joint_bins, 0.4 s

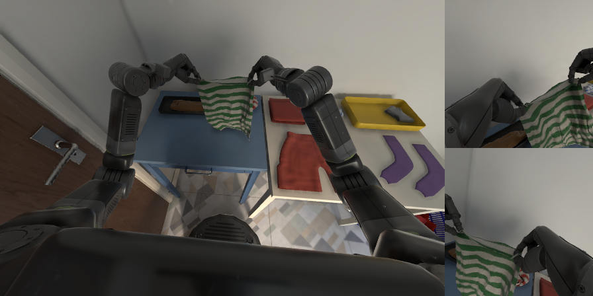R joints 47 24 -32 112 27 -64 46, 568 -49 1066, 40 48 -78, 86 8 50, 0, tips 13 41 123, 18 50 123, 6 45 63, -10 43 56, -22 41 51. L joints 37 23 -9 111 46 -67 22, 564 139 1065, 36 -55 -76, -86 12 -49, 0, tips 15 -38 125, 17 -52 126, 6 -45 63, -10 -43 56, -22 -42 51. Torso joints 296. Base. Head 5 55. Camera 82 7 1373, 54 5 -84, 9 -100 0

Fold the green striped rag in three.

128 128 128 129 128 127 128 0 128 128 128 128 128 128 128 128 128 128 128 128 128 128 128 128 128 128 128 128 128 128 0 128 128 128 128 128 128 128 128 128 128 128 128 128 128 128 128 128 128 128 128 128
